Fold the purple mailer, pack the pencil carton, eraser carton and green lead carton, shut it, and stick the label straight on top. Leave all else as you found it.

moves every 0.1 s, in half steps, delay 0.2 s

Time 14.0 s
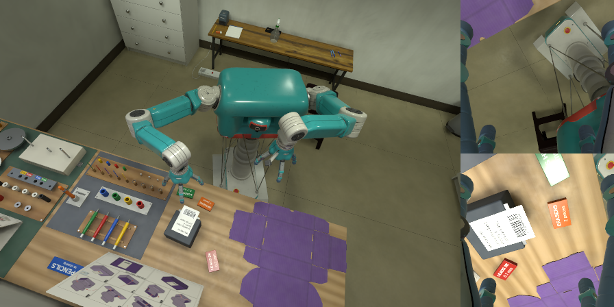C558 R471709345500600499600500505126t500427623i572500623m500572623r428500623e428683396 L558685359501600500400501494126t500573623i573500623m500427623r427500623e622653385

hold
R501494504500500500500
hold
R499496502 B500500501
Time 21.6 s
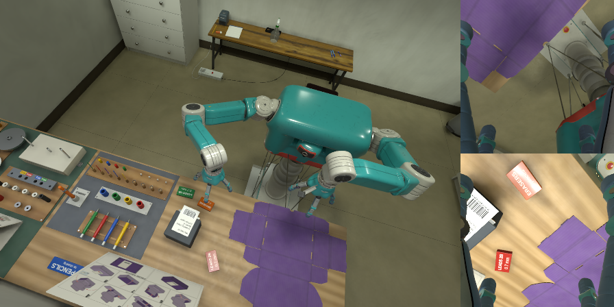C558 R500709345500600499595500469126t500427623i572500623m500572623r428500623e478684408 L587685327501600501405500531126t500573623i573500623m500427623r427500623e656654328

hold
hold
hold
hold
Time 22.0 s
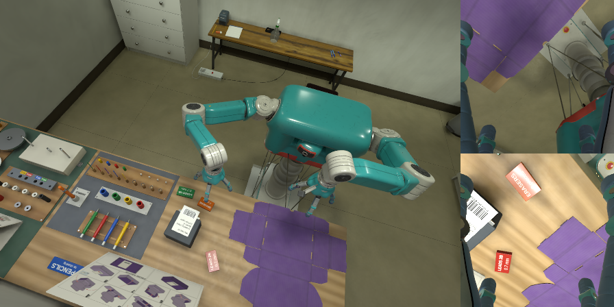C558 R500710346500600500595500468126t500427623i572500623m500572623r428500623e479684410 L586685327501600501405500531126t500573623i573500623m500427623r427500623e655654329

hold
hold
R523516472494498492500t500505500i495500500m500495500r505500500e503496491 L522526474499500508500t500495500i495500500m500505500r505500500e547506481 B500500500
R545536444487496483500t500512500i488500500m500488500r512500500e507494479 L544556448498502518500t500488500i488500500m500512500r512500500e589522459
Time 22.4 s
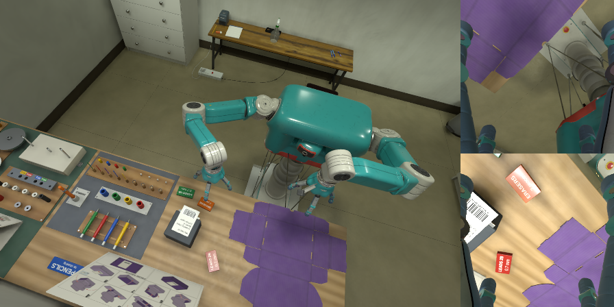C558 R500709347500600500595500468126t500427623i572500623m500572623r428500623e479684410 L586685328501600501405500532126t500573623i573500623m500427623r427500623e655654328

R554544430486498480500t500512500i489500500m500489500r511500500e510508472 L559570434500502523500t500488500i488500500m500512500r512500500e604542452
R556544431484496479500t500509499i490500499m500490499r510500499 L558568432500502523500t500490500i489500500m500511500r511500500
R552544431484496479500t500506499i490500499m500490499r510500499 L552568436499502521500t500494500i489500500m500511500r511500500
R554544432484496479500t500505500i489500500m500489500r511500500 L554568437499500521500t500495500i489500500m500511500r511500500e592568473
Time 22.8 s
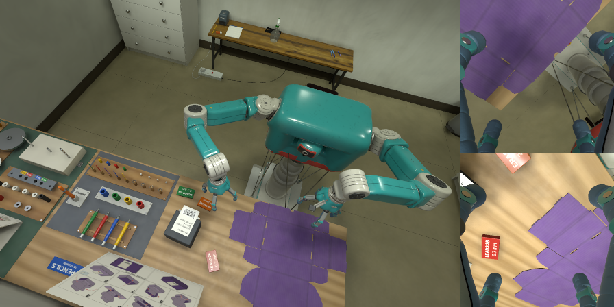C558 R510718333513599490594484471106t500440623i560500623m500560623r440500623e481686404 L596698315486599500407486533106t500560623i560500623m500440623r440500623e675661319

R554542432484496479500t500505500i488500500m500488500r512500500e521554459 L557566435498500523500t500495500i489500500m500511500r511500500
R552544431484498479500t500506500i488500500m500488500r512500500e522554461 L557568435498502523500t500494500i489500500m500511500r511500500
R551544433484498479500t500507500i488500500m500488500r512500500 L554566438499502521500t500493500i489500500m500511500r511500500
R553546434486496480500t500508500i488500500m500488500r512500500 L554568437499502521500t500492500i488500500m500512500r512500500
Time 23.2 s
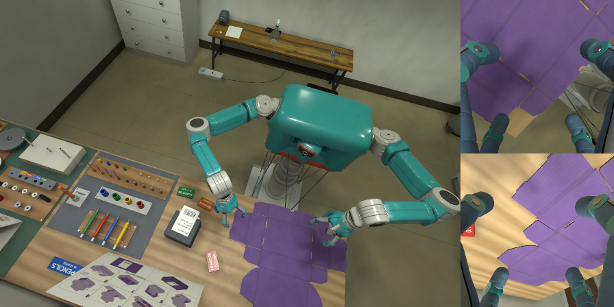C558 R521728317529594479591467476086t500447623i546500623m500546623r454500623e485696395 L607713300469595500410471534086t500553624i547500624m500453624r453500624e694674315

R554542432484496479500t500509500i489500500m500489500r511500500 L555566435499502521500t500491500i488500500m500512500r512500500
R551546435484498479500t500509500i495500500m500495500r505500500 L555570435499502521500t500491500i495500500m500505500r505500500
R543552445487498483500t500512500i495500500m500495500r505500500 L554568437498500523500t500489500i495500500m500505500r505500500
R534560459489498488500t500503500i498500499m500498499r502500499 L554568438499500521500t500497499i497500499m500503499r503500499
